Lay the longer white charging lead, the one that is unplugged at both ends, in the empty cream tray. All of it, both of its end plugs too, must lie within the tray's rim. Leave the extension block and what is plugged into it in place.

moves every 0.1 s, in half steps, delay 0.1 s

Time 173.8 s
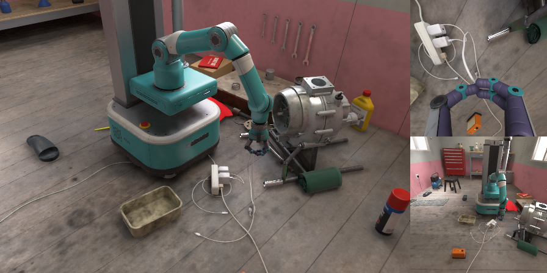C536 R552692488507600495598492484000t500493609i510502609m490502610e514588521

R490412439491510493500
R490412439491512493500
R488410438491512493500
R488412438492512491500
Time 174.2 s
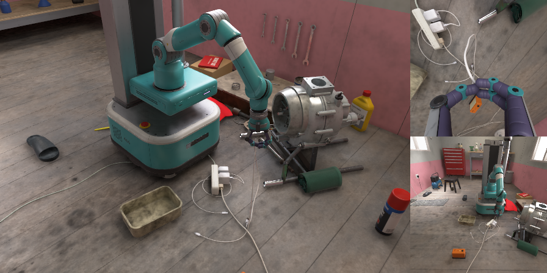C536 R550672475512599488596486476000t500493609i510502609m490502610e506579520

R490412439490512491500
R490410439490512493500
R489408443491512493500
R490406447491510493500
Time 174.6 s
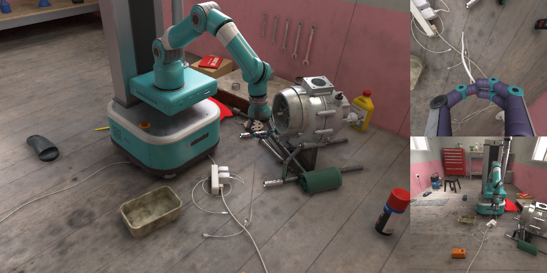C536 R548652462516597480592478469000t500493609i510502609m490502610e500573520

R492402454491510493500
R495400459492512491500
R494398469492512491500
R496394478492510491500
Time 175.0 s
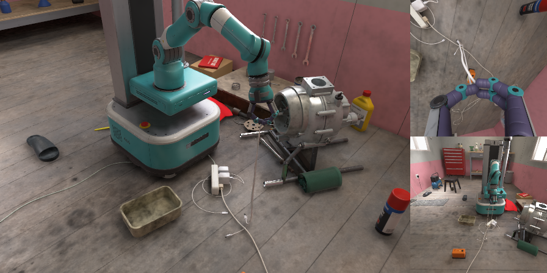C536 R547630453520594473588470463000t500493609i510502609m490502610e496570521

R497394482492510491500
R494396486492512491500
R476414481492512491500
R454438470493512494500
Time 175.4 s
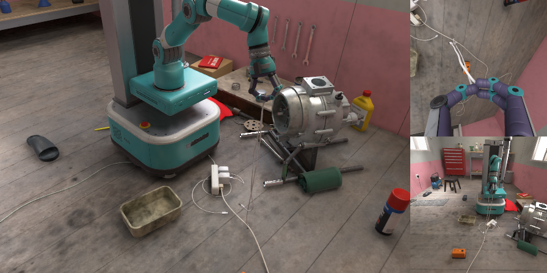C536 R544609449524591466582462458000t500493609i510502609m490502610e493567522

R432474462496512499500
R419506456499512504500
R413522454502512507500
R415526457502512507500
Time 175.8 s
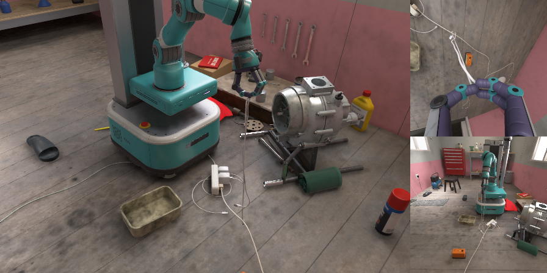C536 R527607440519591463579463451000t500494609i510502609m490502610e487567518

R422536461505512505500
R433546464507512504500
R448556471509512505500
R460562478509512505500
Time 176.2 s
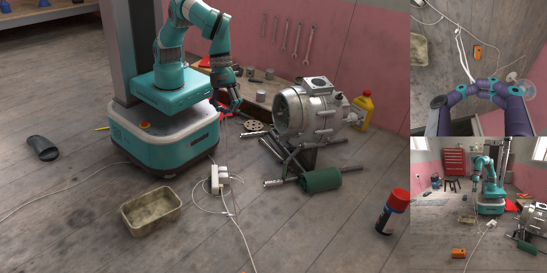C536 R513617432513593466575468442000t500493609i510502609m490502610e482571513

R469560485510512503500
R475554487508512500500
R480544488506510500500
R484538491504510499500
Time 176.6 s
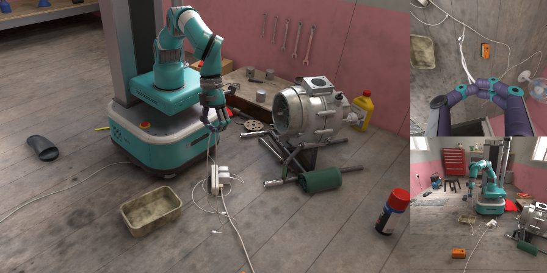C536 R507629429510595471570473434000t500493609i510502609m490502610e481576508

R493522496502506501500
R498508499
hold
R500498500
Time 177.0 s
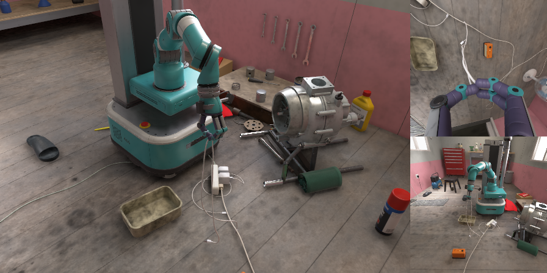C536 R506632428509596472569474432000t500493609i510502609m490502610e481576507

hold
hold
hold
hold
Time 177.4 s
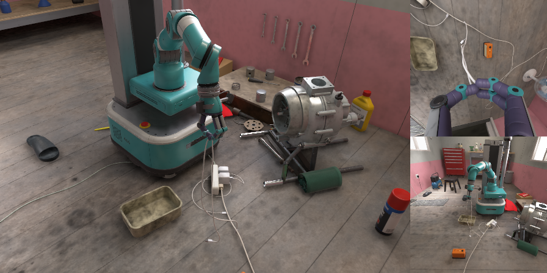C536 R506632428509596472569474432000t500493609i510502609m490502610e481576507

hold
hold
hold
hold
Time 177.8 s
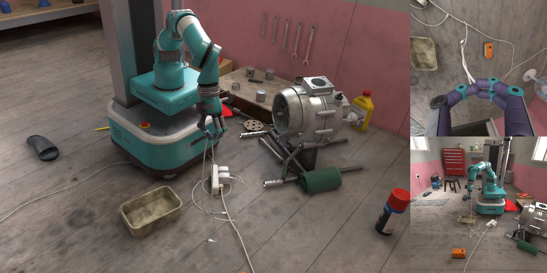C536 R506632428509596472569474432000t500493609i510502609m490502610e481576507

hold
hold
hold
R498480501497506497500
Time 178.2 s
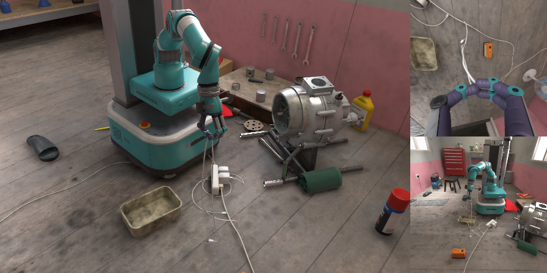C536 R506632428509596472569474432000t500493609i510502609m490502610e481576507

R498458501493510494500
R495436503491510493500
R493422504491510493500
R488412507491512493500
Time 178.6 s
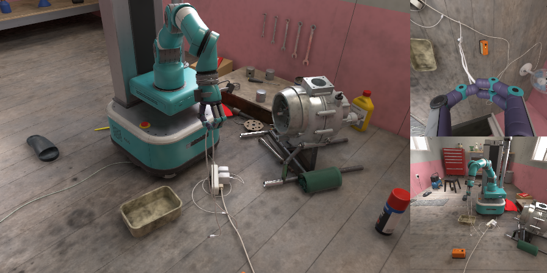C536 R505619429511593465562466429000t500493609i510502609m490502610e479571511

R481410509491512495500
R467414513491512495500
R457422519491512495500
R450430523494510498500
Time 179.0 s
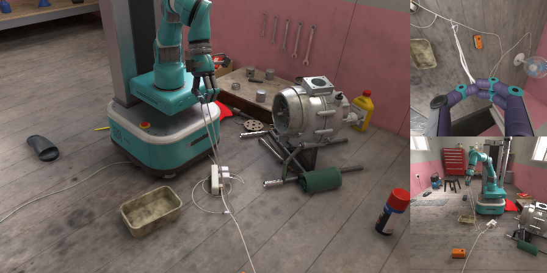C536 R498600432511590458554459426000t500493609i510502609m490502610e475564517

R448440523498510499500
R458456517501512498500
R470468512501510498500
R486484506500506500500
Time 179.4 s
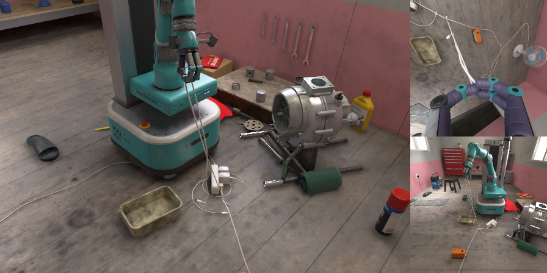C536 R489590435509590457548458423000t500493609i510502609m490502610e472560521

hold
R500500500502500501500
hold
hold
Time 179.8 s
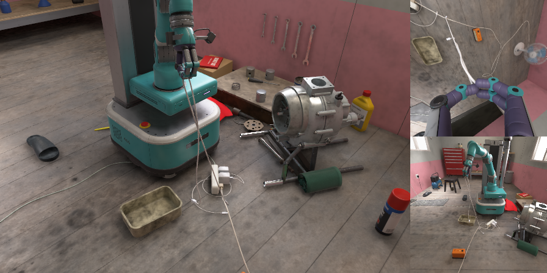C536 R488589436508590457547458422000t500493609i510502609m490502610e472560521

R500500500
hold
hold
hold
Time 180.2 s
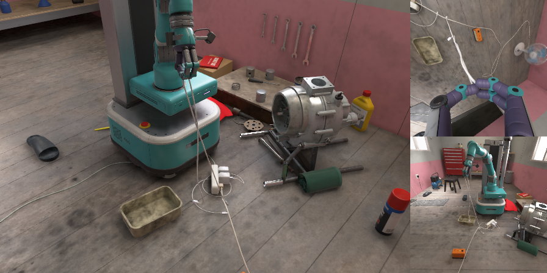C536 R488590436508590457547458422000t500493609i510502609m490502610e472560521

hold
hold
hold
hold
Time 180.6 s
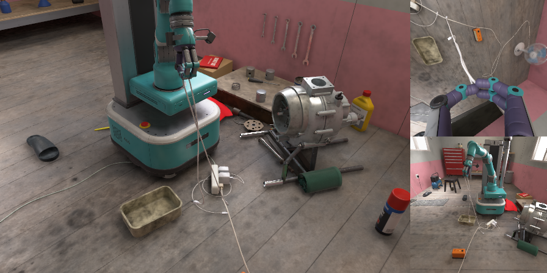C536 R488590436508590457547458422000t500493609i510502609m490502610e472560521

hold
hold
hold
hold
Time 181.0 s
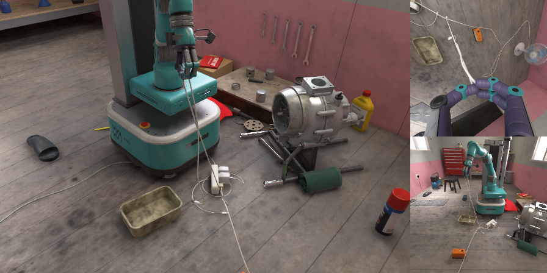C536 R488590436508590457547458422000t500493609i510502609m490502610e472560521

hold
hold
hold
hold
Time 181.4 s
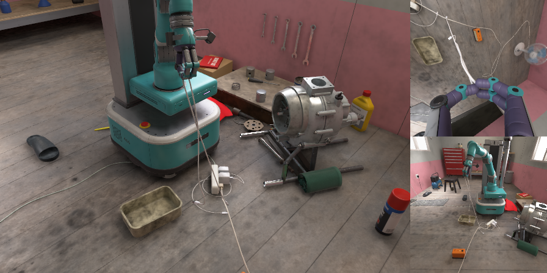C536 R488590436508590457547458422000t500493609i510502609m490502610e472560521

R512516501504500499500
R528534504509500498500
R540552505511500499500
R548562505511500499500
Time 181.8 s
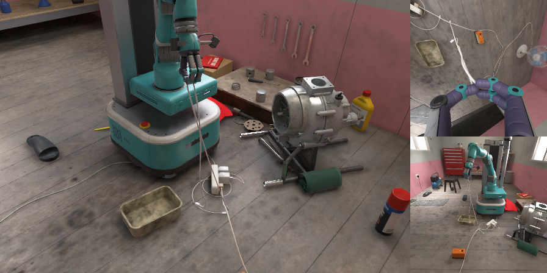C536 R494596437509592462547462420000t500493609i510502609m490502610e474561520

R553568505511498499500
R552570507513498499500
R545572504513500499500
R532572499512500501500
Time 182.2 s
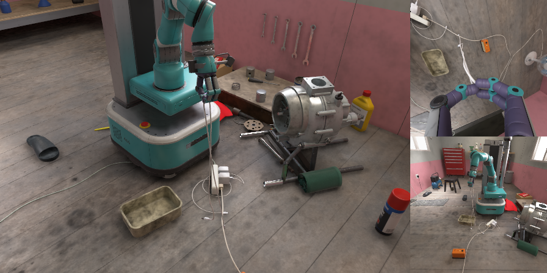C536 R504612438509595470547469417000t500493609i510502609m490502610e479565517

R509570492512500503500
R485568485510500503500
R471564484510500503500
R466562482511500505500
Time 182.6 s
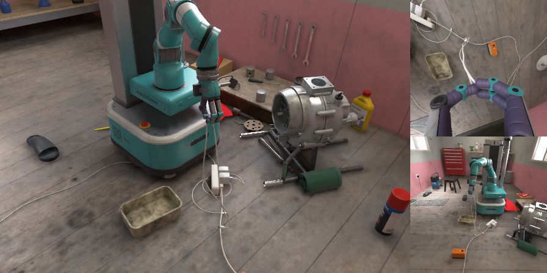C536 R503627435507597478548477415000t500493609i510502609m490502610e480572511

R464560481511500505500
R462560481509500505500
R462560481507500504500
R462560481
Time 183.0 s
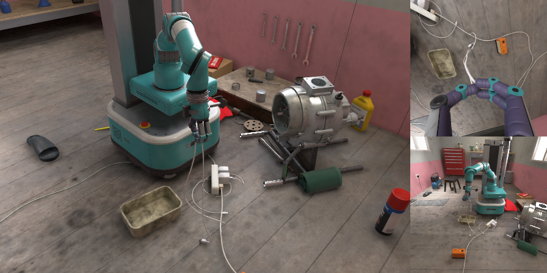C536 R495640431504599485548485414000t500493609i510502609m490502610e477580504

R464560481501500502500
R466558482
R469550485
R476536489
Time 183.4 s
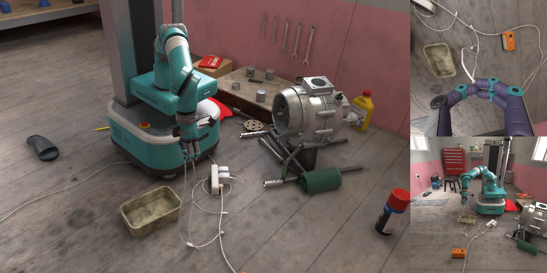C536 R487652427503599486549487414000t500493609i510502609m490502610e474587499

R488520492
R497506497
hold
hold
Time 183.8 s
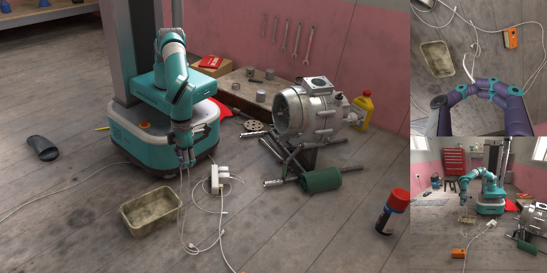C536 R485655427503599486549487414000t500493609i510502609m490502610e474588499

hold
hold
hold
hold
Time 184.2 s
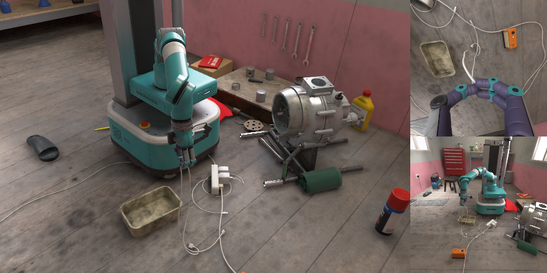C536 R486655427502599486549486414000t500493609i510502609m490502610e474588499

hold
hold
hold
hold
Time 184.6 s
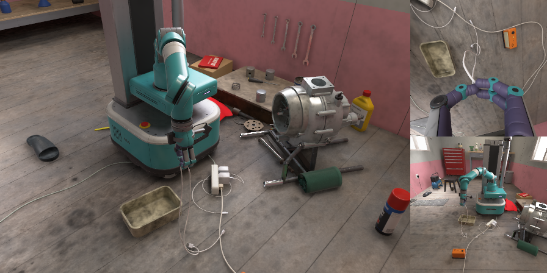C536 R486655427502599486549486414000t500493609i510502609m490502610e474588499

hold
hold
hold
hold
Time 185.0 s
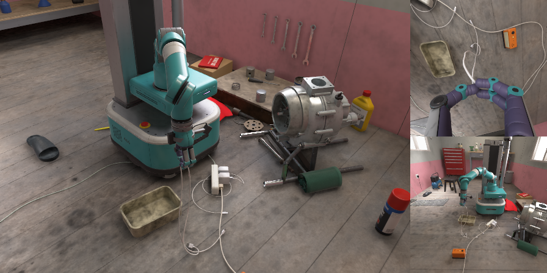C536 R486655427503599486549486414000t500493609i510502609m490502610e474588499

R513484506500502500500
R529464515
R544446521501504498500
R555436526499504498500
